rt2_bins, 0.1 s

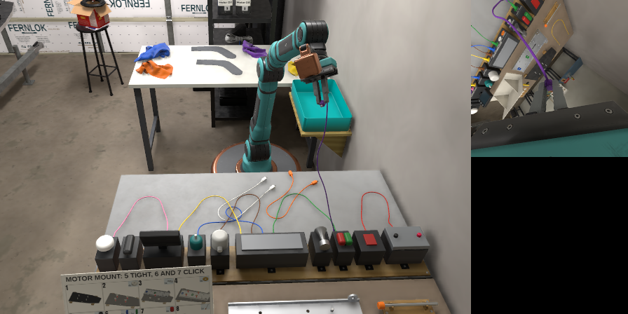R 757 194 578, 74 18 -65, 25 82 51, 13. Camera 1807 1 1209, -76 -6 -65, -9 100 1

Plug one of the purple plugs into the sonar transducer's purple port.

0 128 128 139 130 127 130 255
